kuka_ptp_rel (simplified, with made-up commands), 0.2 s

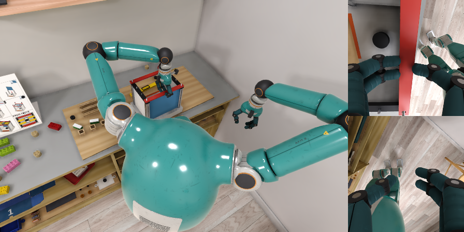R joints -18 139 36 129 127 -62 145, 298 -242 263, 3 1 -100, -6 -100 -1, 31, tips 0 -25 145, 12 23 147, -12 23 147. L joints 97 71 -75 122 -75 84 -56, 363 178 233, -2 -4 -100, -61 -79 4, 16, tips 0 18 129, 12 -16 130, -12 -16 130. Torso joints 488. Base. Camera -338 -46 1001, 59 13 -79, 32 -95 8

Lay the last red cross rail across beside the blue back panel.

R: GRIP(30.5)
L: PTP_REL {A1 0.13, A2 -0.01, A3 0.10, A4 -0.04, A5 0.14, A6 0.12, A7 0.03}
L: GRIP(18.0)
L: SET_thumb({thumb_x 0.0, thumb_y 9.2, thumb_z 4.0})
L: SET_index({index_x 0.0, index_y -8.5, index_z 3.5})
L: SET_middle({middle_x 0.0, middle_y -8.5, middle_z 3.0})
